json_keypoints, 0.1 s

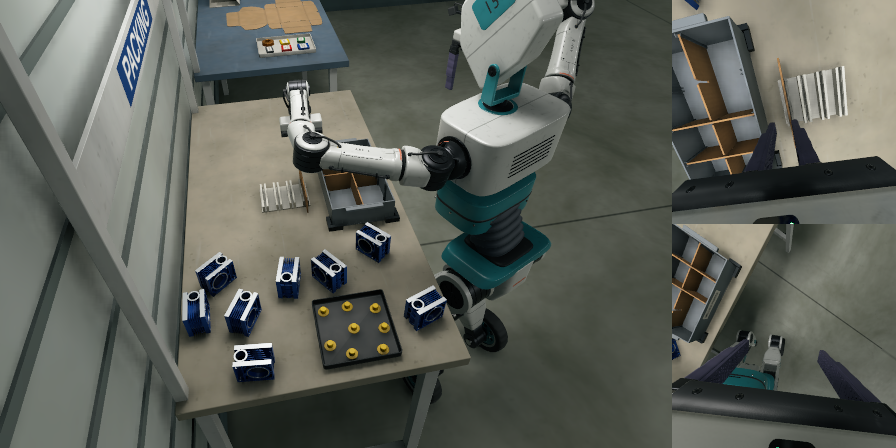R 330 -173 329, 0 0 -100, 0 -100 0, 128. L 506 349 122, -1 -1 -100, 46 89 -1, 29. Base. Camera -566 973 1038, 59 -41 -70, -58 -81 -1
{"right": {"points": [329.4, -173.5, 449.3, 329.5, -99.3, 329.4, 329.7, -247.3, 329.2]}, "left": {"points": [507.3, 349.6, 242.0, 517.6, 370.2, 121.8, 494.9, 327.1, 122.3]}, "base": [0.0, 0.0, 0.000]}

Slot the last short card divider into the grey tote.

{"right": {"points": [329.4, -173.5, 448.8, 329.5, -99.4, 328.9, 329.6, -247.4, 328.8]}, "left": {"points": [513.9, 360.6, 229.0, 523.8, 382.7, 109.0, 503.4, 338.4, 109.1]}}
